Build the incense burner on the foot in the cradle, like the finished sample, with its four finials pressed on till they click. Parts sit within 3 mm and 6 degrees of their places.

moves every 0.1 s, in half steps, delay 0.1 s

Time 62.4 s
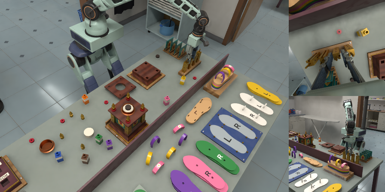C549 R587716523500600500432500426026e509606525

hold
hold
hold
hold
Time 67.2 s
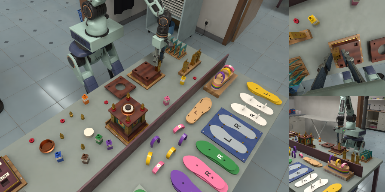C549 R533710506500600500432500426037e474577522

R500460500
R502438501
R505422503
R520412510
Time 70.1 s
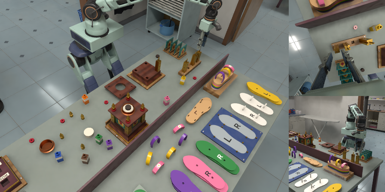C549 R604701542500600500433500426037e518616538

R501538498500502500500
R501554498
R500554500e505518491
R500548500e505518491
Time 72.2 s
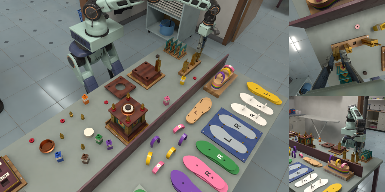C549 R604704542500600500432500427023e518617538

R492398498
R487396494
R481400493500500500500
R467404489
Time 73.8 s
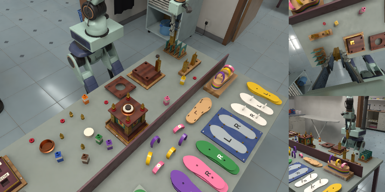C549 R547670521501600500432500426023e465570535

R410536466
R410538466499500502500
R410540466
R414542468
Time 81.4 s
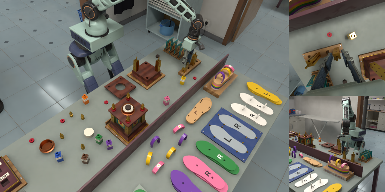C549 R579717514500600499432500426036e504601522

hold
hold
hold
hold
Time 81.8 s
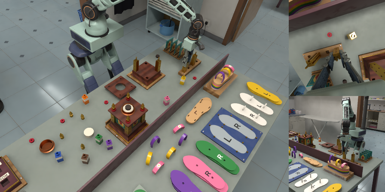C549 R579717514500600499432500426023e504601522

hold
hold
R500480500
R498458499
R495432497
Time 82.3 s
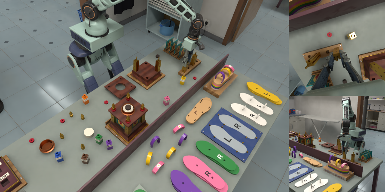C549 R579714514500600499432499426023e503599522

R487416494
R468408487
R447412479
R430426469
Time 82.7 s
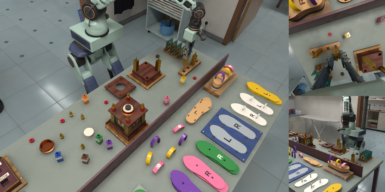C549 R574696512500600499432500426023e492588523

R420442465
R411454462
R406462462
R403472459
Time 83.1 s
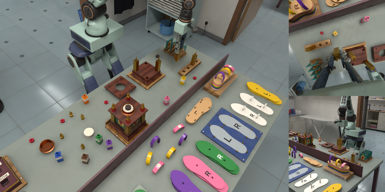C549 R556684504501600499432500426023e475576525

R401480458
R404490458
R406502459
R409526461
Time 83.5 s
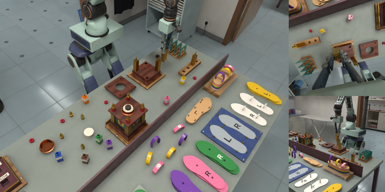C549 R534680495501600500432500426023e461570528

R419552464
R445574476
R466584486
R483572494
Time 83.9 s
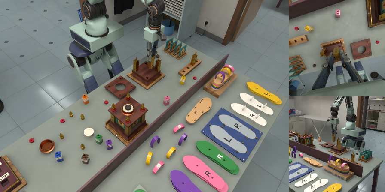C549 R519693489500600500432500426023e460570525

R494546499
R498522499
R500506500
Re494500494
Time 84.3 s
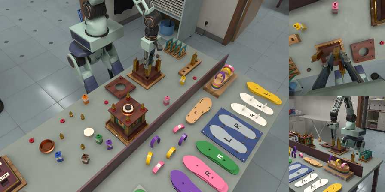C549 R517702488500600500433500426023e463572522

hold
hold
hold
hold
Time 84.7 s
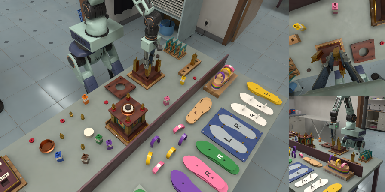C549 R517702488500600500432500426023e462572521

R501510498
R501522498
R499524497
R498520499
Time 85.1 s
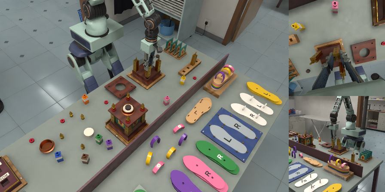C549 R517706488500600500433500426023e464574519

R500518500
R500518500
R500510500
hold
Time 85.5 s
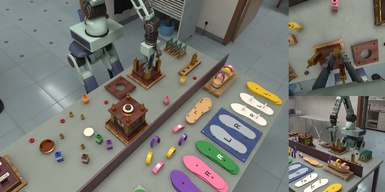C549 R517709488500600500432500426023e466575518

R500500500
hold
R500500500500498500514
hold
R500500500500500500500
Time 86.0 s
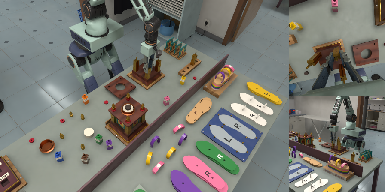C549 R517710488500600500433500426031e466575518

hold
hold
hold
R500480500
R500456500
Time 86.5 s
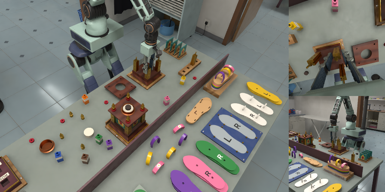C549 R517709488500600500433500426037e465574518

R503430502
R510414506
R527408517
R548418529
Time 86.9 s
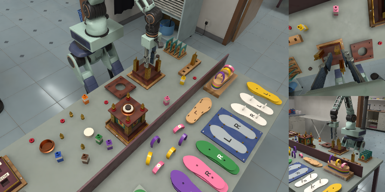C549 R519693489500600499433499426037e458569527

R570440538
R586466548
R593490555
R591506554
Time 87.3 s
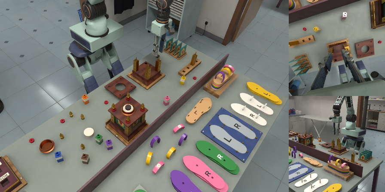C549 R535681498500600499433499426037e465571527

R593514555
R594520553
R591524554
R590528553
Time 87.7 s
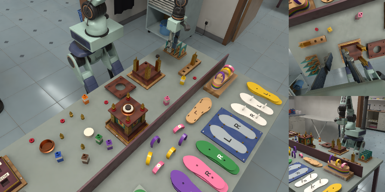C549 R555685509499600499433499426037e480579526

R590530553
R589530550
R589530550
R587532549
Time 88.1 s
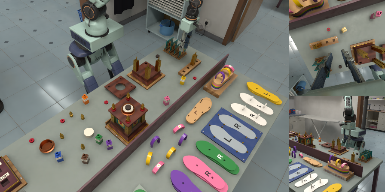C549 R575691521499600499433499426037e497590527

R584534547
R578536545
R556534534
R533528518
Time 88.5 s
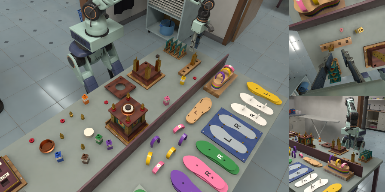C549 R593699531499600499433499426037e510605532

R515514507
R504504500
hold
hold
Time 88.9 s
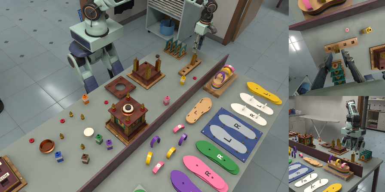C549 R596702533500600499433499426037e512607533

hold
hold
hold
R498516499
R499536497
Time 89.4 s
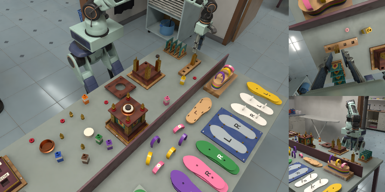C549 R596702532500600499433500426037e512607533

R501552498500502500500
R500556500
R499548502e509520489
R500536500e506516490
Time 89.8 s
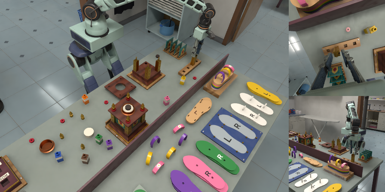C549 R596713532500600499432499427037e514612531

R501518498
hold
hold
R499498502500500500475
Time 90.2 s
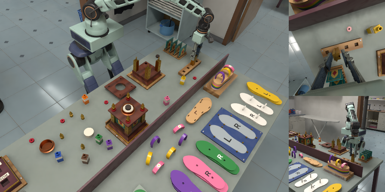C549 R596716532500600499432499426037e514613531

hold
R500500500
hold
hold
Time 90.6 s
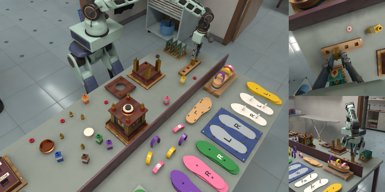C549 R596716532500600499432499426023e514613531

hold
hold
hold
R500482500
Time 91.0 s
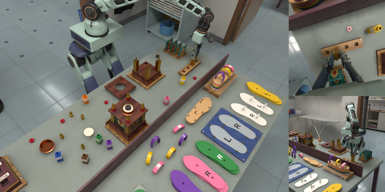C549 R596716532500600499432499427023e514613531

R500460500
R493432500
R482418498
R459414494
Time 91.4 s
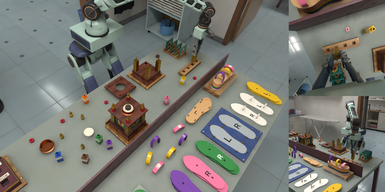C549 R594703532500600499432500427023e510605531

R434424490
R413444489
R401464489
R395482488
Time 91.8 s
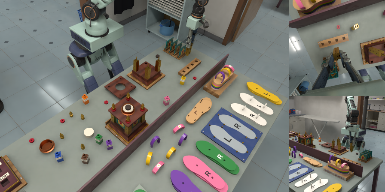C549 R576691530501600499432500426023e494587530

R394492485
R393500484
R392504485
R393506486
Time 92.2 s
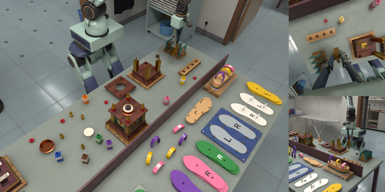C549 R553691527501600499432500426023e477575532

R396510486
R396514486
R396518486
R401526486
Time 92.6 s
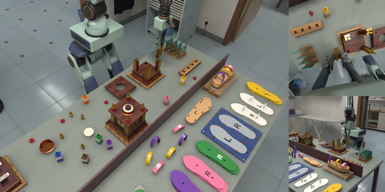C549 R529694524501600499432500426023e462568536

R413534489
R441536492
R472532497
R491520499499498502500
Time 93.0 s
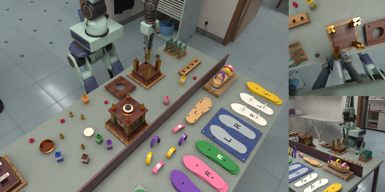C549 R516701522500600500432500426023e458567537

hold
R500498500500500500500
hold
hold
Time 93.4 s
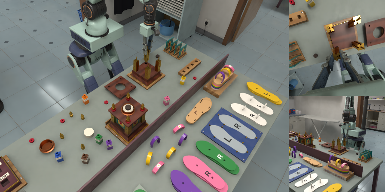C549 R516702522500600499433500426023e458567537

hold
hold
R501510498
R499522497
R499524497
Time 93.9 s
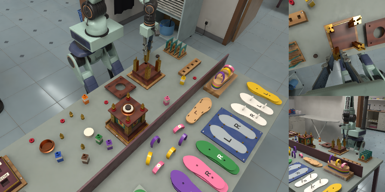C549 R516705522500600499433499426023e460568535

R500520500
R500518500
R500518500
R500510500
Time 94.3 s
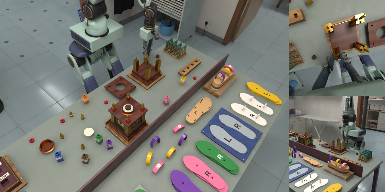C549 R516709522500600499433500426023e463569533

hold
hold
R498502499500500500514
hold
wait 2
